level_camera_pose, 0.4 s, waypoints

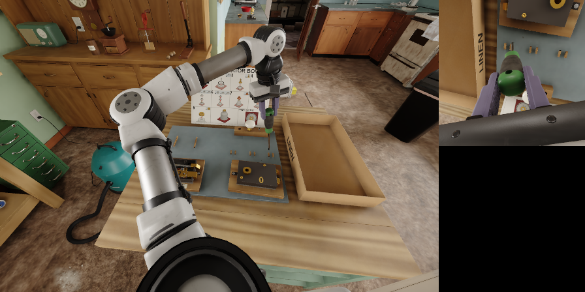R 172 347 481, 21 98 -1, -95 20 -22, 31. Base. Camera 613, 0 73 69, 100 0 0
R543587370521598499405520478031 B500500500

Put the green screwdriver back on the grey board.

R541589380533594498429524434022
